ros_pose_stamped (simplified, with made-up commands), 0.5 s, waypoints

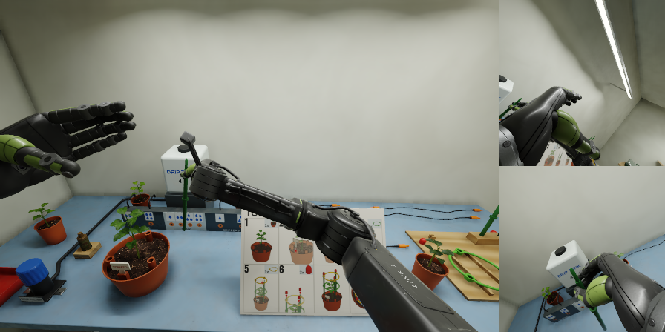R 695 -12 1169, 67 61 -42, 67 -74 -1, 7, tips 15 36 123, 21 59 125, 3 58 124, -10 40 66, -21 39 60. L 401 79 1380, -33 -94 7, -90 29 -34, 96, tips 15 12 123, 21 -106 124, 4 -106 125, -13 -107 122, -28 -104 102. Base. Head -18 25. Camera 114 -24 1451, 86 -28 -43, -31 -95 0
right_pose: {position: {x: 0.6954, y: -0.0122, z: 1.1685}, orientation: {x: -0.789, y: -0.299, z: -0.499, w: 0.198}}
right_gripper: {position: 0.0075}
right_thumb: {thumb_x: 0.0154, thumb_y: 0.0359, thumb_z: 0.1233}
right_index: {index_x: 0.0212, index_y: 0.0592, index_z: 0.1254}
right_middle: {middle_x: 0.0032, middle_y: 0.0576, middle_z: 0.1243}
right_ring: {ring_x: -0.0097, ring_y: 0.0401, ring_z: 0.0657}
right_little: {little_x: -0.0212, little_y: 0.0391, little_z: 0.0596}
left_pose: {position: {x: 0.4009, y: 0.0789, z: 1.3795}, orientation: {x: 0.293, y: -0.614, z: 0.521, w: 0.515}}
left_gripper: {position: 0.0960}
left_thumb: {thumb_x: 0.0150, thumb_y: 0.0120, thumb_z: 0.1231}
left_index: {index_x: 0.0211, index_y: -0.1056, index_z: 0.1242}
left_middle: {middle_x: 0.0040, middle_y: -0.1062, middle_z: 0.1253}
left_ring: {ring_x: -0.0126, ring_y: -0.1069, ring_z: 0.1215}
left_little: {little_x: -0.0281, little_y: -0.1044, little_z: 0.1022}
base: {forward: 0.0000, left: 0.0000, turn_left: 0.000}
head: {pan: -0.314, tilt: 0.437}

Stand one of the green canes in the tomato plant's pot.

right_pose: {position: {x: 0.6945, y: -0.0152, z: 1.1691}, orientation: {x: -0.789, y: -0.298, z: -0.499, w: 0.198}}
right_gripper: {position: 0.0000}
right_thumb: {thumb_x: 0.0149, thumb_y: 0.0396, thumb_z: 0.1223}
right_index: {index_x: 0.0211, index_y: 0.0583, index_z: 0.1252}
right_middle: {middle_x: 0.0036, middle_y: 0.0540, middle_z: 0.1227}
right_ring: {ring_x: -0.0105, ring_y: 0.0401, ring_z: 0.0658}
right_little: {little_x: -0.0206, little_y: 0.0391, little_z: 0.0597}
left_pose: {position: {x: 0.3999, y: 0.0756, z: 1.3800}, orientation: {x: 0.294, y: -0.615, z: 0.520, w: 0.515}}
base: {forward: 0.0048, left: 0.0147, turn_left: 0.000}
